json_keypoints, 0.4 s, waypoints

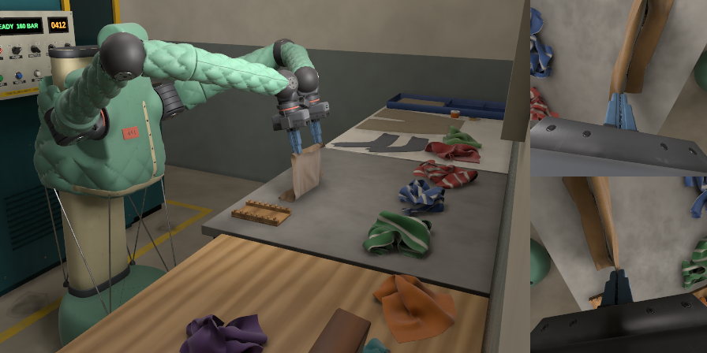R 798 31 964, 26 2 -97, 97 4 26, 2. L 789 204 960, 25 2 -97, -97 -5 -25, 1. Base. Camera 1479 -1346 1393, -47 82 -32, 86 51 2
{"right": {"points": [767.5, 29.3, 1079.9, 787.8, 30.7, 961.2, 808.8, 31.7, 966.8]}, "left": {"points": [758.4, 202.0, 1075.9, 778.4, 203.6, 957.1, 798.9, 204.7, 962.5]}, "base": [0.0, 0.0, 0.000]}

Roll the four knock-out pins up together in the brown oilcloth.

{"right": {"points": [758.6, 28.7, 1088.7, 778.8, 30.0, 969.9, 799.8, 31.0, 975.5]}, "left": {"points": [750.4, 201.3, 1086.1, 769.7, 203.0, 967.2, 791.0, 204.1, 972.7]}}
